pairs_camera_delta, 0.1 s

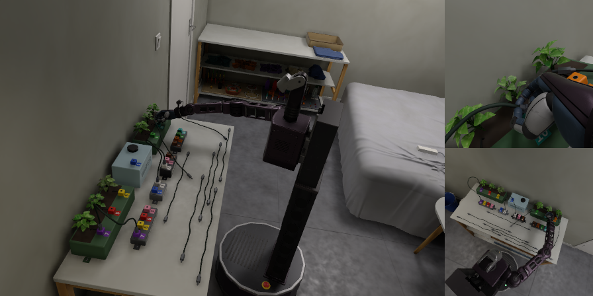R -366 -151 1832, -68 61 -41, -69 -33 65, 0, tips 13 30 89, 16 43 91, 5 38 53, -9 36 47, -18 35 42. Base. Camera 1075, 12 -82 -57

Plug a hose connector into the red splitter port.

position x=+1 y=+7 z=+6 rotation rx=-0.1 ry=+0.2 rz=-0.5 thumb thumb_x=+3 thumb_y=+16 thumb_z=-8 index index_x=+3 index_y=-14 index_z=-10 ring ring_x=+0 ring_y=+0 ring_z=+0 little little_x=+1 little_y=-1 little_z=+1 | base forward=+0 left=+0 turn_left=+0.0
